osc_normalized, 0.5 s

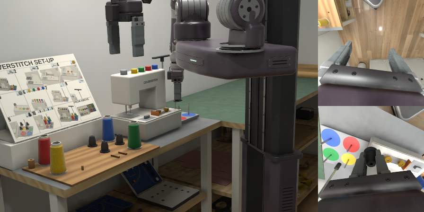R 6 -540 144, 3 1 -100, 38 93 1, 26. L 373 181 433, 0 0 -100, -40 92 0, 94. Base. Camera 582 1254 537, -26 -94 -23, -96 27 -3

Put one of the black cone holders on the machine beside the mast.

[-0.020, -0.656, -0.078, -0.047, -0.176, 0.398, 0.98, -0.003, -0.002, 0.001, 0.000, 0.000, 0.000, -1.00, 0.000, 0.000, 0.000]
